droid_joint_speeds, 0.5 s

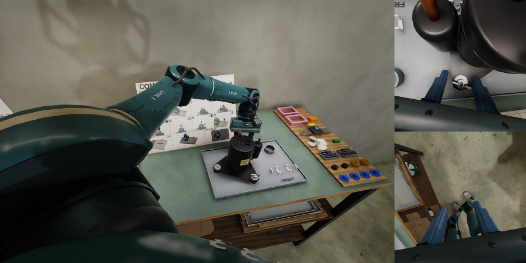R joints 114 74 -99 119 -77 100 80, 366 -329 278, -1 0 -100, -57 -82 1, 48. L joints 85 35 -114 51 -58 78 -127, 538 291 55, -24 -24 -94, -70 72 0, 44. Torso joints 478. Base. Head 48 41. Camera 85 63 554, 50 56 -66, 75 -67 0

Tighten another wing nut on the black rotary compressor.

[0.00, 0.00, 0.00, 0.00, 0.00, 0.00, 0.00, 0.57, -0.04, 0.07, 0.05, -0.11, 0.10, -0.13, 0.48, 0.60, 0.000, 0.000, 0.000, 0.000, 0.00, 0.00]
